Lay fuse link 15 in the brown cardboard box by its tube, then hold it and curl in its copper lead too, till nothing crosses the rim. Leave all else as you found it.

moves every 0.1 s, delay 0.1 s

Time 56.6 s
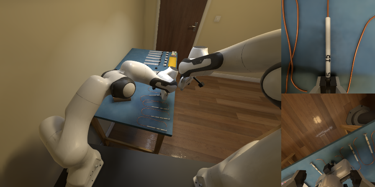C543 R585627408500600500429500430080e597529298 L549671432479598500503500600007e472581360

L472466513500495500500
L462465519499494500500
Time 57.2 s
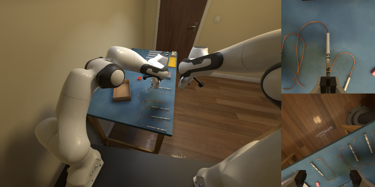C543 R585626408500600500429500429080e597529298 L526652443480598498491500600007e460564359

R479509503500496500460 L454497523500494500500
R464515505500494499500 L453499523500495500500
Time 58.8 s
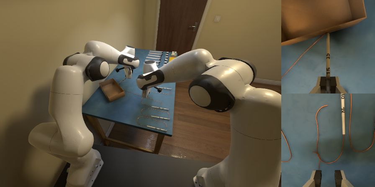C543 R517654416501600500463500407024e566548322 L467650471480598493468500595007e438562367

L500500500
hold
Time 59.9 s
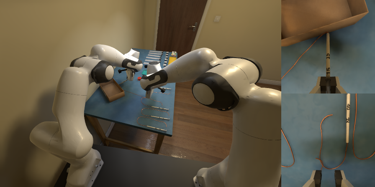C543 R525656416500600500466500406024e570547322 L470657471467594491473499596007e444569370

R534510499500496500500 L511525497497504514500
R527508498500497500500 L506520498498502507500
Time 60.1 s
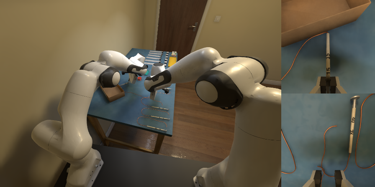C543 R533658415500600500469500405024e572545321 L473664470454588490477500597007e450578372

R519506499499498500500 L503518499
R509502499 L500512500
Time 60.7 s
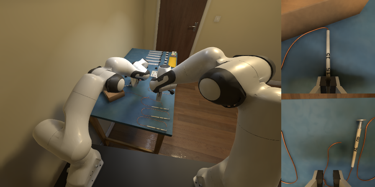C543 R542660415500600500473500404018e574545322 L475671469448585489479500598007e454586373

L500500500
hold
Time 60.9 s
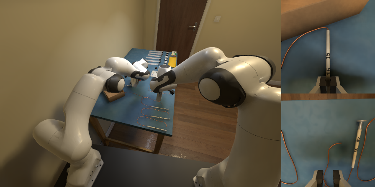C543 R542661415500600500472500404018e574545322 L475672469448585489479500598017e454586373

hold
L500498500501500496500
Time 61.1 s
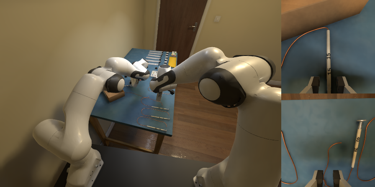C543 R542661415500600500472500404018e574545322 L475672469448585489479500598031e454586373

L500494500502500491500
L500488501503500485500
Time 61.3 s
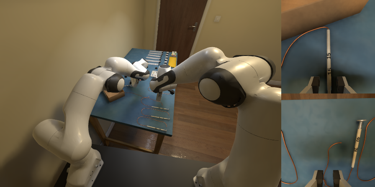C543 R542661415500600500472500404018e574545321 L475672469450586489479500598031e453585373

R500500500 L501487500504500480500
L500486500505500478500
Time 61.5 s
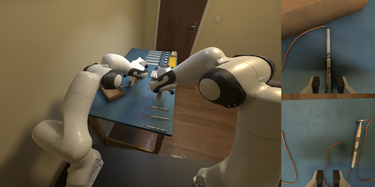C543 R542661415500600500472500404018e574545322 L475669469459591491479500598031e450578372

L500486500504500479500
L501489500503500484500
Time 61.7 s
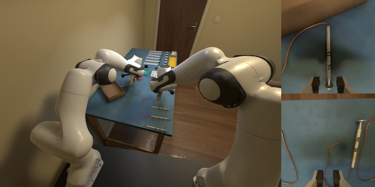C543 R542660415500600500472500404018e574545322 L475666469474596495479500598031e444570371

L500493500502500489500
L501497500501500494500
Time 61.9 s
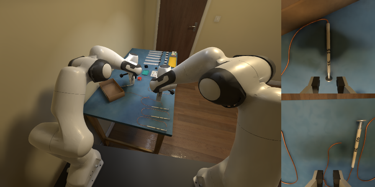C543 R542660415500600500472500404018e574545322 L475664469486599497479500598031e439566369

R500500500
L500500500
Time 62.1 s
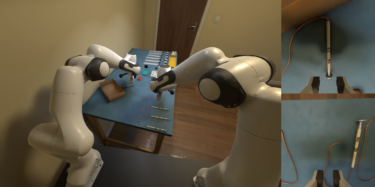C543 R542660415500600500473500404018e574545322 L475663470491600498479500598031e438564369

hold
hold
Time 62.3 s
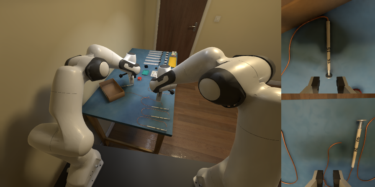C543 R542661415500600500472500404018e574545322 L475663469491600498479500598031e437564369

hold
R499508500500498500500 L500512500500499499492
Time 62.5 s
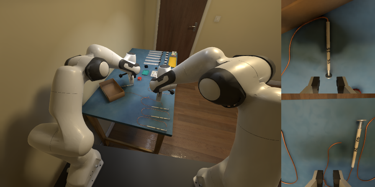C543 R542661415500600500472500404018e574545322 L475663470491600498479500598031e437564369

R497517500500497500500 L499524501500498499500
R496525500500497500500 L498529501
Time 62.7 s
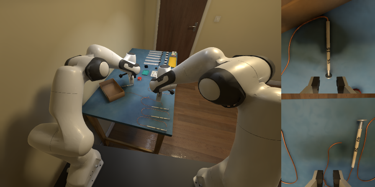C543 R542661415500600500474500404018e574545322 L475664470492600499479500598031e437565370

R497526500501497500500 L499523500
R499523500 L501513500
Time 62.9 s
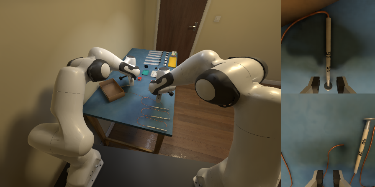C543 R541667415500600500476500403018e573547324 L475671470492600498477501597027e438568371

R500518501 L500508500
R500510500 L500503501
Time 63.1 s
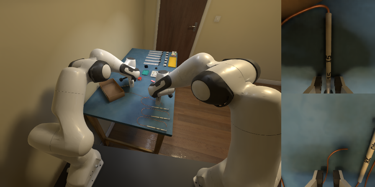C543 R541672415500600500478500403018e571550327 L475675470492600498478500597023e438570372

R500505499 L500502500
R500503500 L500503500
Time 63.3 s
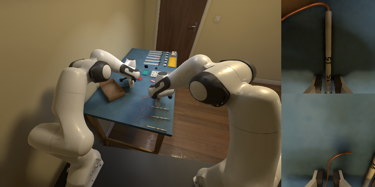C543 R541675415500600500478500403018e571551328 L475675470492600498478500597023e438570372

R500503500
R500502501 L500504499
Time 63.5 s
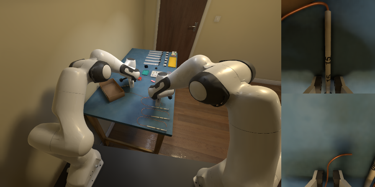C543 R541676415500600500477500403018e571552328 L475675470492600498478500597023e438571372

R500503500
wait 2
R500501500 L500501499
R500499500500500500482 L500499499500500501478
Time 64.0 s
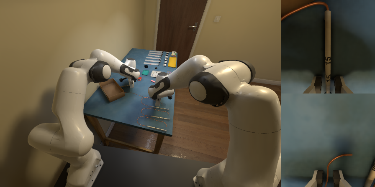C543 R541676415500600500477500403018e571552328 L475675470492600498478500597023e438571372

hold
R500499501
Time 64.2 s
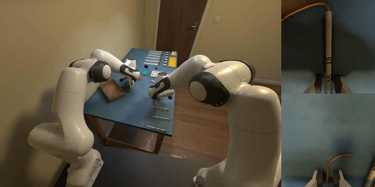C543 R541675415500600500477500403018e571552328 L475675470491600498478500597023e438570372

L499499501
hold
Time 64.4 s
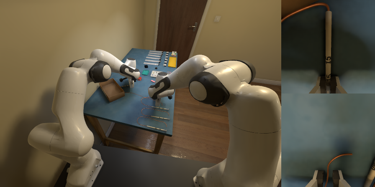C543 R541675415500600500477500403005e571552328 L475675470491600498478500597007e438570372

hold
L500498500
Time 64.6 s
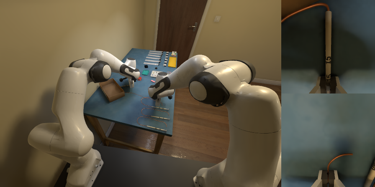C543 R541675415500600500477500403002e571552328 L475675470491600498478500597007e438570372

R504498498 L500490500
R509497496 L500479501
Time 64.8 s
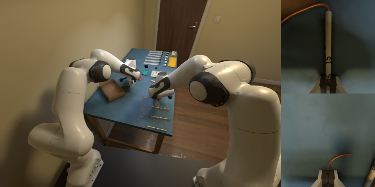C543 R541675415500600500478500403002e571552328 L475674470491600498478500597007e438570372

R513497495 L498469503500498500500
R512499495 L495463506499495500500
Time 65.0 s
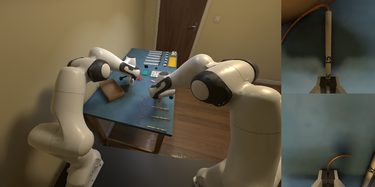C543 R543674414500600501477501403002e572550327 L475669470491600499477499597007e438568371

R512500495499499500500 L493459509499493500500
R512500495 L492458511500493500500
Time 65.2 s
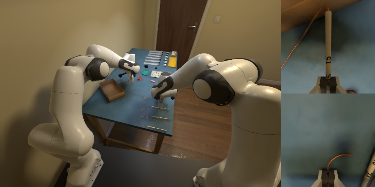C543 R546674413500600500478500402002e573549327 L473660472492600498473500596007e437565369

R513500495 L490461513500493500500
R511500495 L488463516500492500500
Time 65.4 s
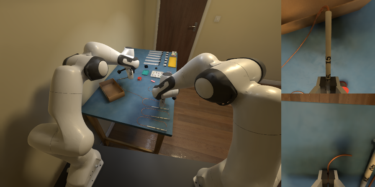C543 R549674412500600500478500402002e574548326 L472651474492600497467500595007e436563368

R511501497500499500500 L486466518500492500500
R510503498500499500516 L486468518500493500500
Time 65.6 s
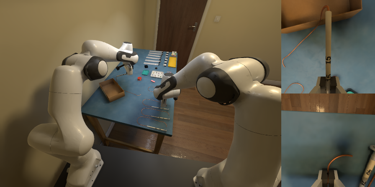C543 R551674411500600500479500402002e575547326 L469643478493600497461500592007e436563368

R506502499 L488475516500495501500
R501499499 L492482512499496501500
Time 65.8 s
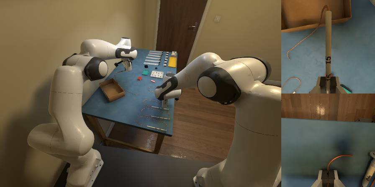C543 R553675411500600500479500402002e576547326 L466636482493600497457500590007e435564369

R498488500501503500500 L497492506
R494476502502506501500 L499497502
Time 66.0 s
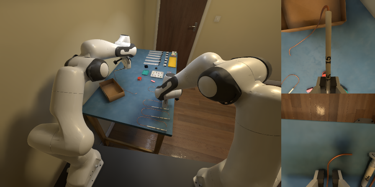C543 R553674410500600500479500402018e576547326 L464633484492600496454500589007e436567371

R479467506504509503500
R464466511505511504500 L500500500501500500500
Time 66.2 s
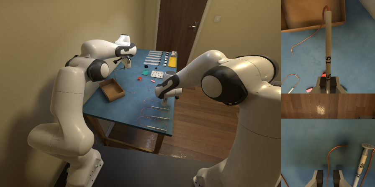C543 R551668411498600503473502404018e577545323 L464632484492600496455500589007e436568371

R451470515505512504500e486500492
R445477518504512504508e481507498
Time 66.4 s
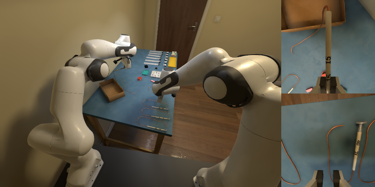C543 R542660414495600507464505407018e577543320 L464633484492600496455500589007e436567371

R442485519504512504500e479512504
R441490519505512505500e477516507
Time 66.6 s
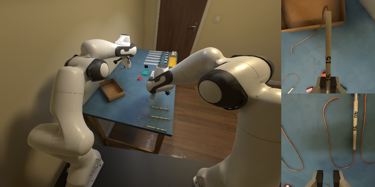C543 R529656418493599510455506411018e572544320 L464633484492600496455500589007e436567371

R440495519505512506500e475520508
R440500519504512506500
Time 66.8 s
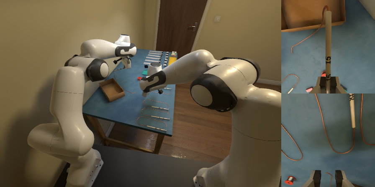C543 R516654422490598514446507416026e567547321 L464632484492600496455500589007e436567371

R440502519504511506500
R439502519505511506500
